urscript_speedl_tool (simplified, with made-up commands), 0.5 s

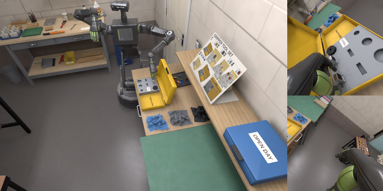R -474 892 1601, 0 100 0, 0 0 -100, 96, tips 15 -12 123, 21 106 124, 4 106 125, -13 107 122, -28 104 102. L 17 1319 1502, 0 100 0, -21 0 98, 22, tips 15 -21 124, 15 -73 126, 6 -43 74, -10 -41 66, -21 -40 59. Base. Camera 1397, -4 73 68, 100 6 0

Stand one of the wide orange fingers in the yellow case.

right: speedl(in_tool([0.000, 0.000, 0.000, 0.00, 0.00, 0.00]), a=5)
right: rq_move(0)
right: set_thumb([0.000, 0.000, 0.000])
right: set_index([0.000, 0.000, 0.000])
right: set_middle([0.000, 0.000, 0.000])
right: set_ring([0.000, 0.000, 0.000])
right: set_little([0.000, 0.000, 0.000])
left: speedl(in_tool([0.008, 0.058, -0.094, 0.00, 0.02, -0.02]), a=5)
left: rq_move(195)
left: set_thumb([0.000, 0.000, 0.000])
left: set_index([0.000, 0.000, 0.000])
left: set_middle([0.000, 0.000, 0.000])
left: set_ring([0.000, 0.000, 0.000])
left: set_little([0.000, 0.002, 0.002])
set_base([0.000, 0.000, 0.000])
